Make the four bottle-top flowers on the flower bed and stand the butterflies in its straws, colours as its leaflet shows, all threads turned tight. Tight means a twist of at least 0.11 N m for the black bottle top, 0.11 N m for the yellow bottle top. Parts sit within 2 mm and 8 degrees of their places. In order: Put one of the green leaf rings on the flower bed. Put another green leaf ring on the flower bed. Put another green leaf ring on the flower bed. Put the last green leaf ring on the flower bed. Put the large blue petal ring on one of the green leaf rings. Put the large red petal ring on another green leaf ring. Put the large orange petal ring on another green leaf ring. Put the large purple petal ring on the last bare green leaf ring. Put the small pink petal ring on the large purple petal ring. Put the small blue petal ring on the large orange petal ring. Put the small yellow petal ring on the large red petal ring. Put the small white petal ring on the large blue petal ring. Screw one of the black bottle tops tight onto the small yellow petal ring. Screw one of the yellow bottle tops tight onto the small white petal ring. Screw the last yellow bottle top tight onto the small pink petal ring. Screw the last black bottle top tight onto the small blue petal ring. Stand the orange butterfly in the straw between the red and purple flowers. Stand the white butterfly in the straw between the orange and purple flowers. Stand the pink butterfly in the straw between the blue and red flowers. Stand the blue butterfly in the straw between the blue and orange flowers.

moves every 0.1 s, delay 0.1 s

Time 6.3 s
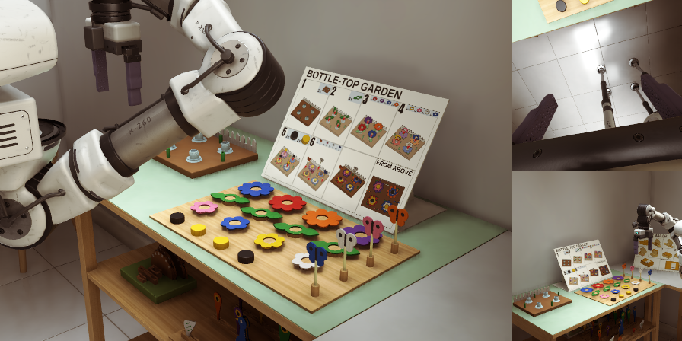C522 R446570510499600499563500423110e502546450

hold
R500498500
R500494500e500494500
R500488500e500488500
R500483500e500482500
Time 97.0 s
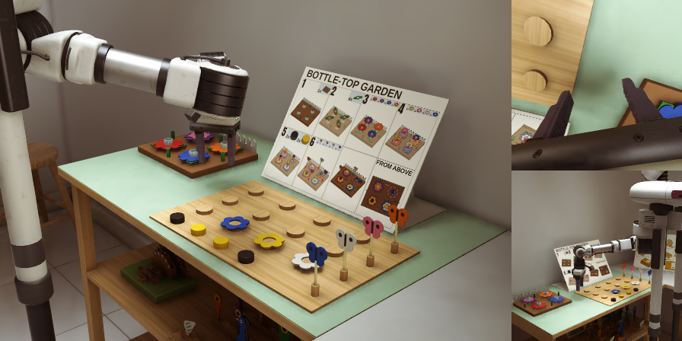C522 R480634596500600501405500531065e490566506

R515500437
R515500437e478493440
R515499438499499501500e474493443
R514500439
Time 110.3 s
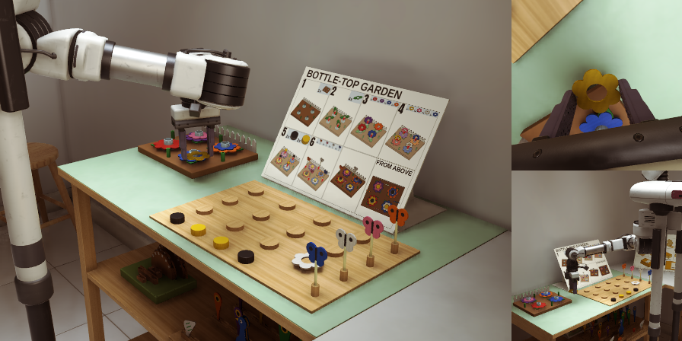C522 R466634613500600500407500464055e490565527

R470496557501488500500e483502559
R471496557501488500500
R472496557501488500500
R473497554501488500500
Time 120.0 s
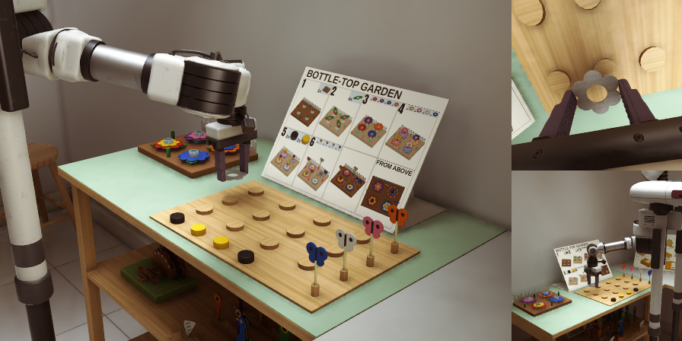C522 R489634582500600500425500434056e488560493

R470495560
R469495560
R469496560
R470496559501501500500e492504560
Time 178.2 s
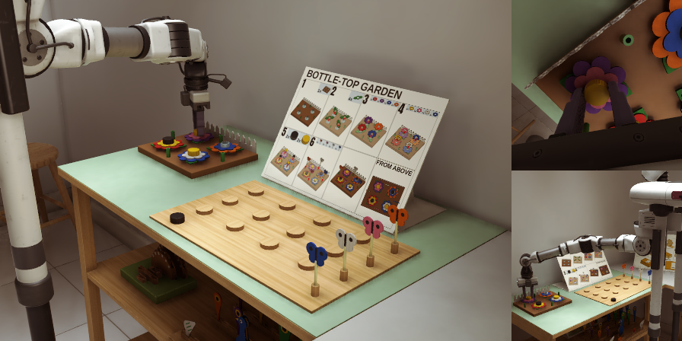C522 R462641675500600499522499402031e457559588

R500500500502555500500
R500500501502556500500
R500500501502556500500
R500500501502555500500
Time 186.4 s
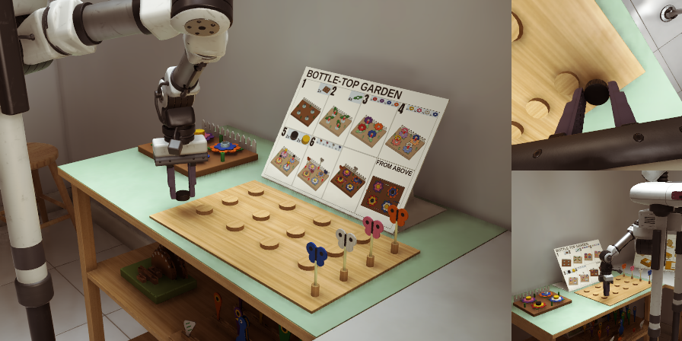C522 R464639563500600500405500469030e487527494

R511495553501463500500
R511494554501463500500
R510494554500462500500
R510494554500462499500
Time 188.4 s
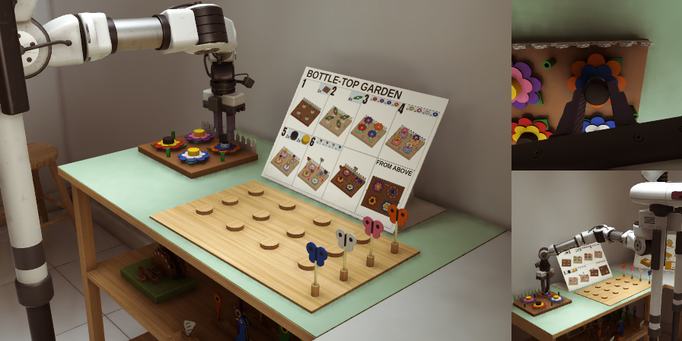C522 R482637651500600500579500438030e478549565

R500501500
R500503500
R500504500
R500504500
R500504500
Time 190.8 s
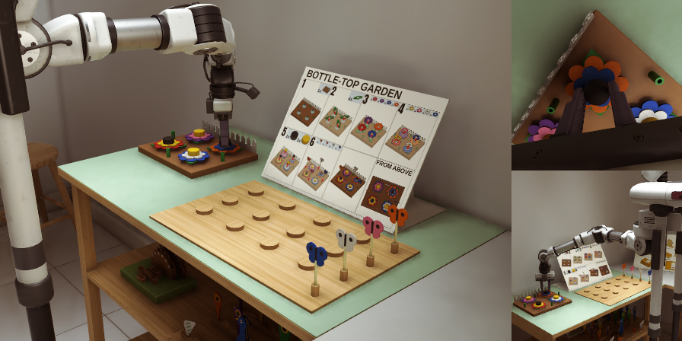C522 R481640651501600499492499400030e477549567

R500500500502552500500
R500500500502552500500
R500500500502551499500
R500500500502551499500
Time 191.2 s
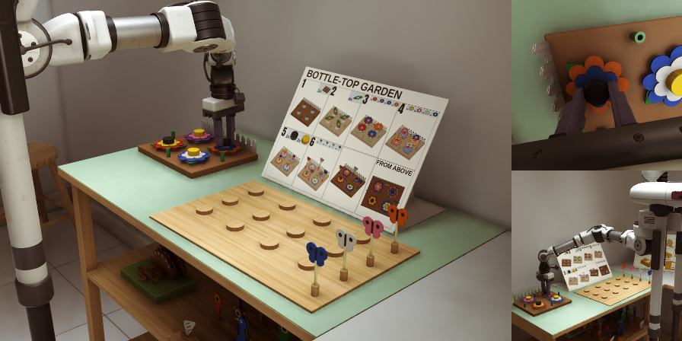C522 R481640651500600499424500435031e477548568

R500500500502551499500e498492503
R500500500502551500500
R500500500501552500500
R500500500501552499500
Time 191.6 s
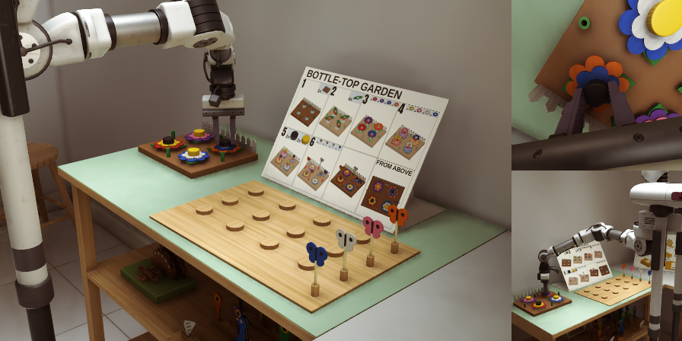C522 R481641651501600500400501506031e476546569

R500500500501551499500
R500500500501551500500
R500499500501552500500
R500499500501552500500
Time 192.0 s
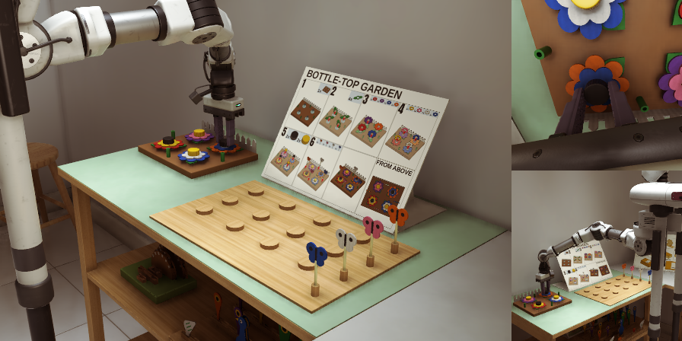C522 R481641651501600499433502574030e475544570

R500499500502551500500
R500499500502551500500
R500499500502551500500
R500499500502552500500
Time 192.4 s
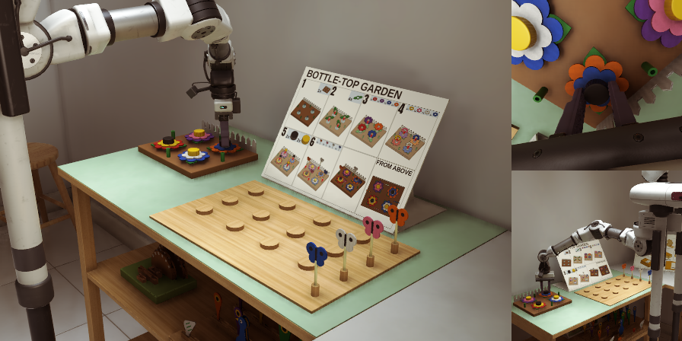C522 R481641651501600498504502600031e474541571

R500500500502552500500e501499499
R500500500502551500500
R500500500502548500510
R500499500501530500508
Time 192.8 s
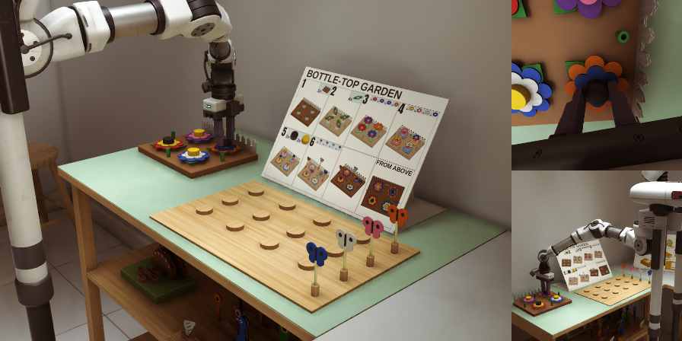C522 R481641651500600499572501569031e474540572

hold
R500499500501502500500
R500501500500496500500
R500501500499476500500
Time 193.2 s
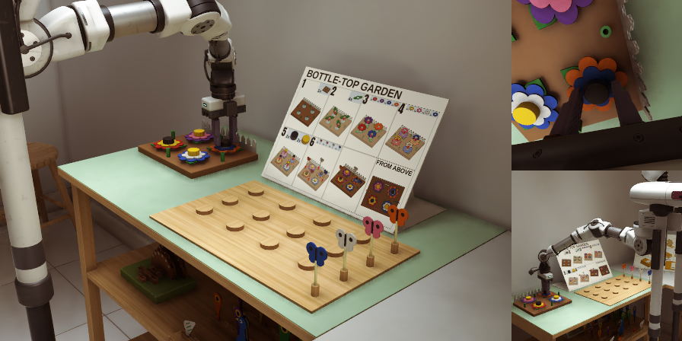C522 R481641651500600499583500555039e473539572

R500501500499456500500
R501500500499447500500
R500500500499445500500
R500500500499444500500
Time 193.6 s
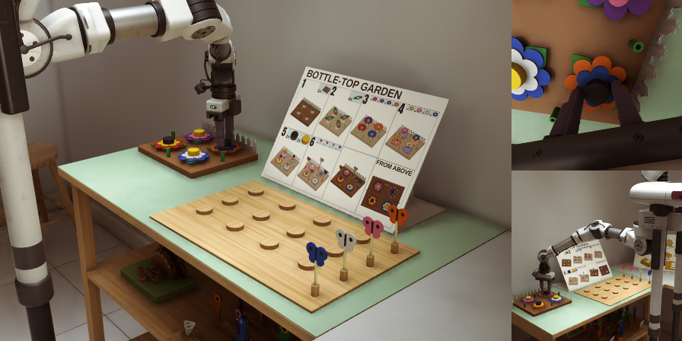C522 R481641651500600499533501594039e474542571

R500500500499444499500
R500500500499445500500
R500500500499445500500
R500500500499445500500
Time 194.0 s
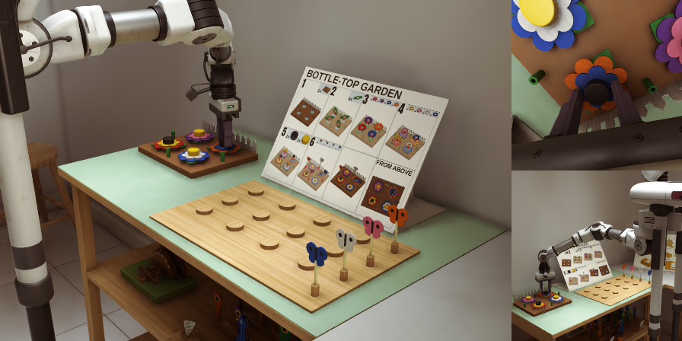C522 R481641651500600499452501588039e475544570

R500500500499445500500
R500500500499444500500
R500501500499444500500
R500501500499445500500
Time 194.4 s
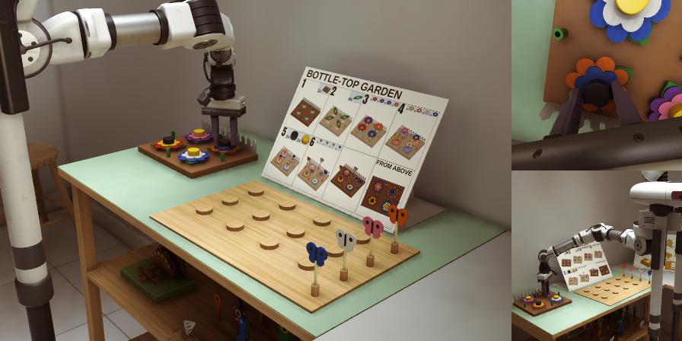C522 R481641651501600499403501523039e476546568

R500500500499445500500
R500499500499444500500
R500500500499444500500
R500501500499445500500
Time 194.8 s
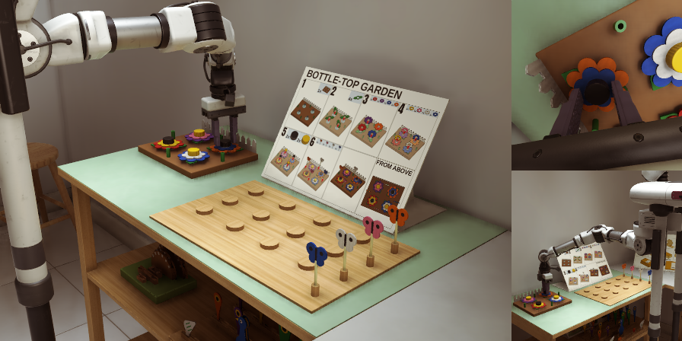C522 R482641651501600500418500443039e477548567

R500500500499445500500
R500500500499445499500
R500500500499444499500
R500500500499444500500
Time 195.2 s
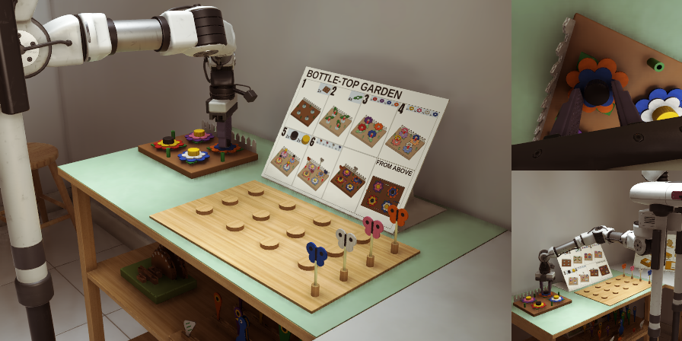C522 R481641651501600500486500401039e478550566

R500500500498445500500
R500501500498445500500
R499500500499448500500
R500500500499468500500
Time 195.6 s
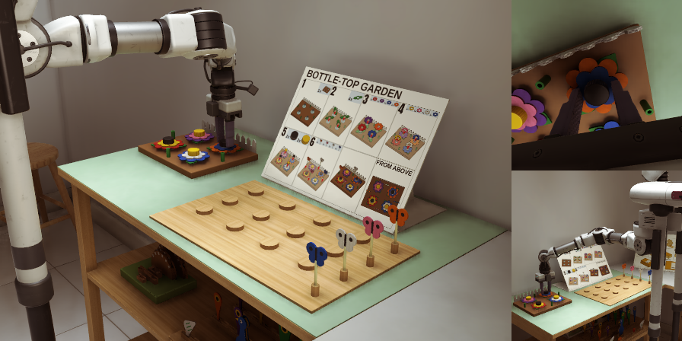C522 R481641651500600500564500423039e478552566

R500500500500489500500
R499500500500498500500
R500500500500500500489
hold
hold
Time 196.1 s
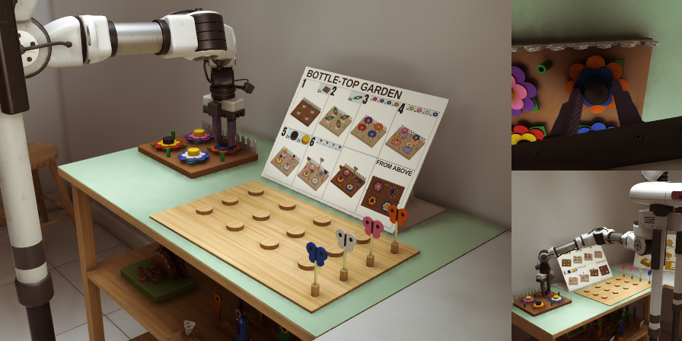C522 R481641651500600500577500437039e478552566

hold
hold
hold
R500500500500504500500
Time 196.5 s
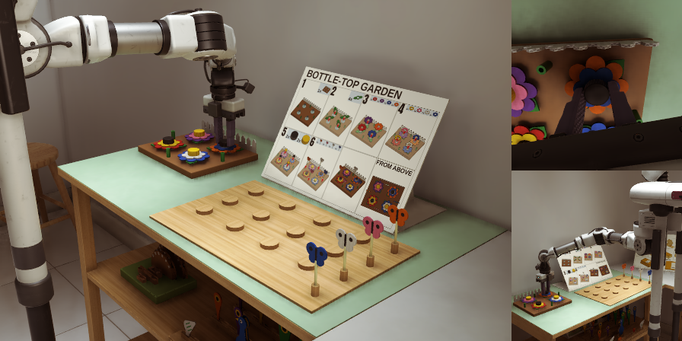C522 R481641651500600500577500437031e478552566

R500500500500523500496
R500500500501544500500
R500500500501553500500
R500500500502555500500
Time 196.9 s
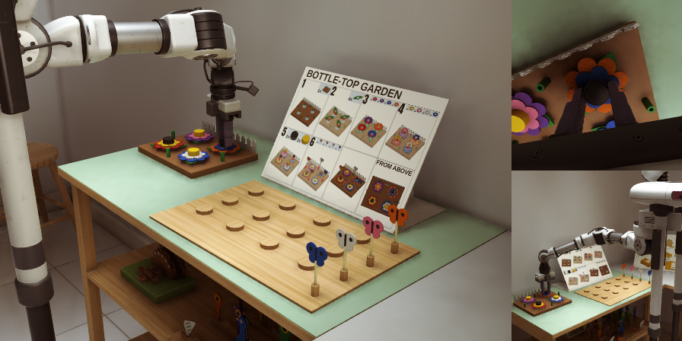C522 R481641651500600500543499410031e478552566

R500500500502556500500
R500500500502556500500
R500500500502555500500
R500500500502555500500
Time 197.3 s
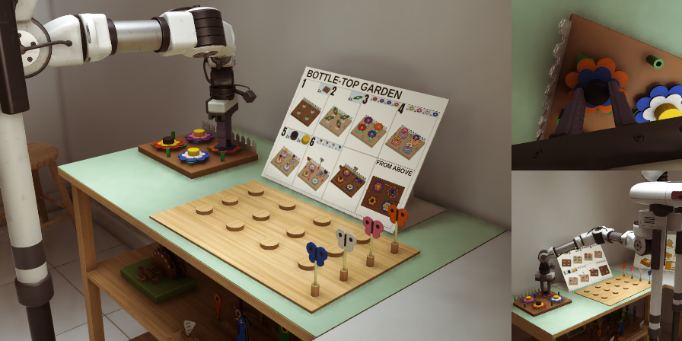C522 R481641651501600499462500408031e477551567

R500500500502556500500e499492502
R500500500502556500500
R500499500502555499500
R500499500501555499500
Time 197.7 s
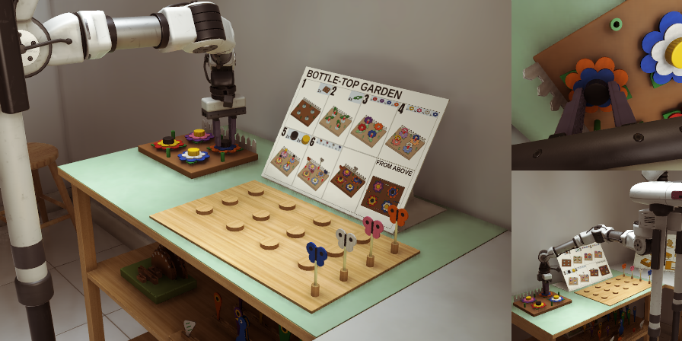C522 R481641651500600499406500467031e477548568

R500499500501555499500
R500499500501556499500
R500499500501556500500
R500499500501555500500
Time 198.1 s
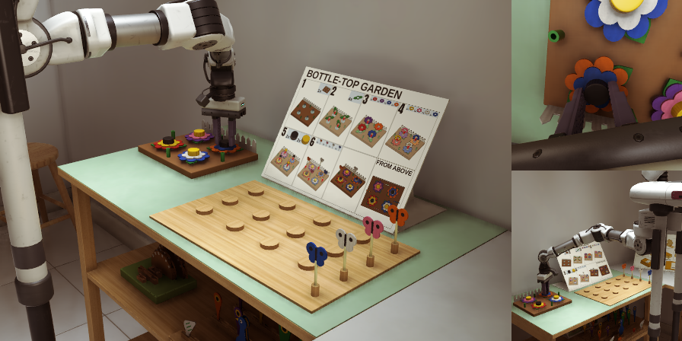C522 R481641651501600499412501547031e476547569

R500499500502555500500
R500499500502556500500
R500499500502556500500
R500499500501556500500
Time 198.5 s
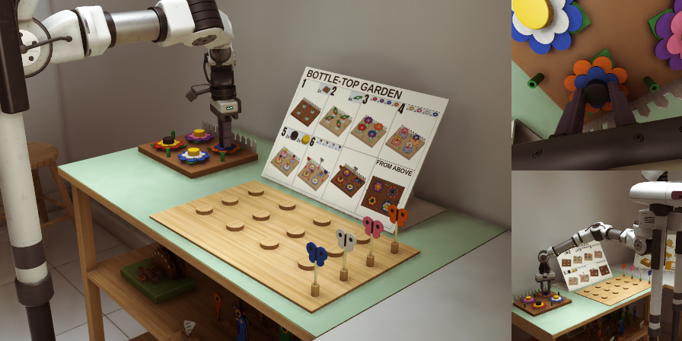C522 R481641651501600499476501597031e475545570

R500499500501555500500
R500499500502555500500
R500499500502556500500
R500499500502552500500
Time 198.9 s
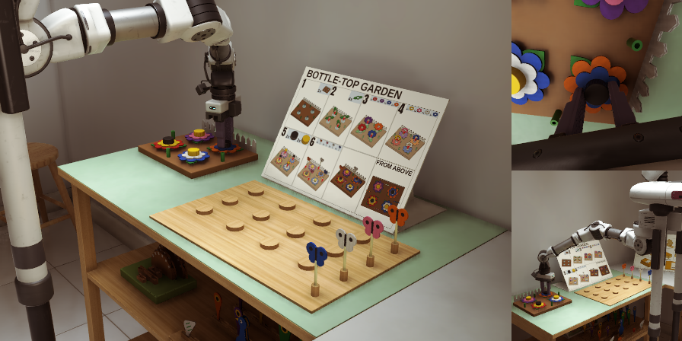C522 R481642651500600499555501583031e474543571

R500499500501533500506
hold
R500500500500503500500
hold
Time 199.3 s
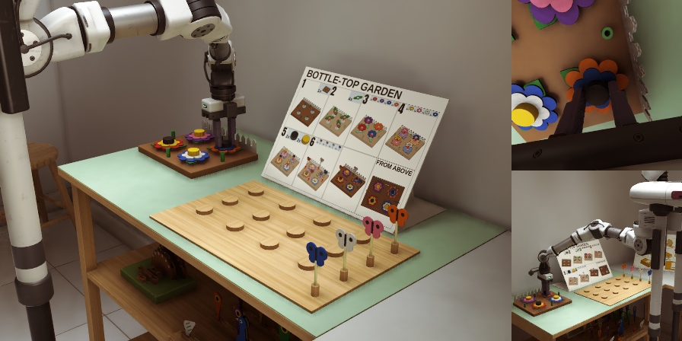C522 R481641651500600499583501556031e474541572

hold
hold
R500500500500500500510
R500500500500500500509
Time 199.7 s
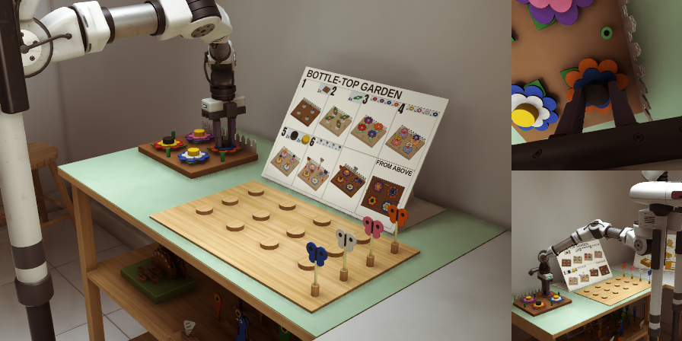C522 R481641651500600499583501555037e474541572

hold
hold
R500496500
R500490500
R504484495
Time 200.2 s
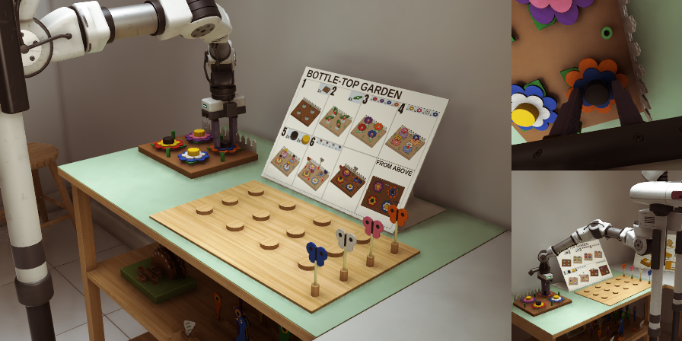C522 R481641651500600499583501555040e474540572

R509480487
R517482474500499500500
R526487462
R532492453500498500481
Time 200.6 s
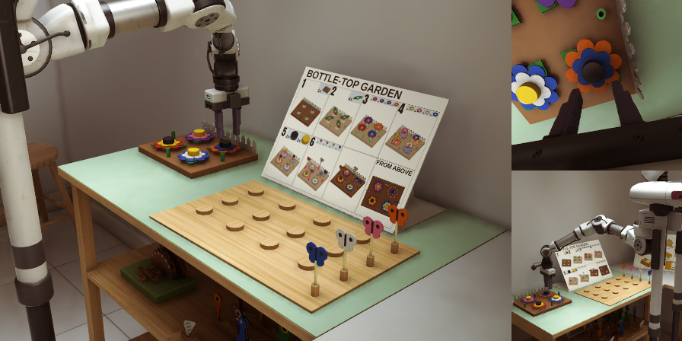C522 R485633645500600499583500556040e477534565

R534493449
R535493447499498500500e517492452
R535492447499498500500e515496451
R535493447
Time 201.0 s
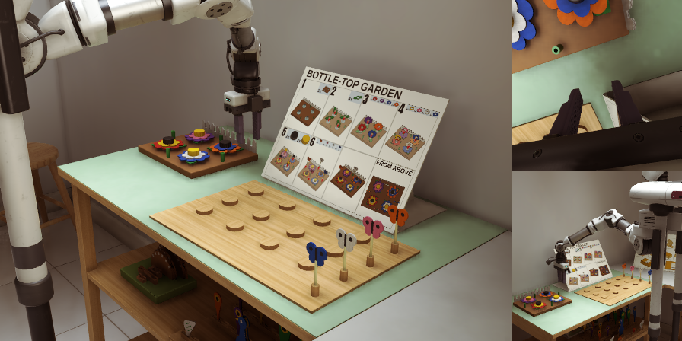C522 R500630624501600499581500558034e485528546

R535492448500498500500
R535492447
R535492447499498500500e505503454
R535493447e504508455
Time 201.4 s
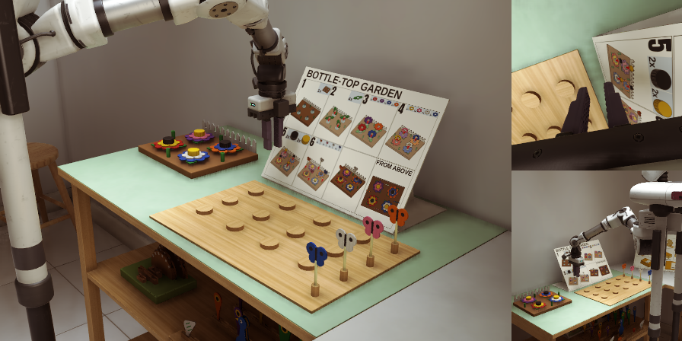C522 R515626601501600500580500560021e489524526

R535493448499498500500
R535492448
R535492447500498500500
R535492447
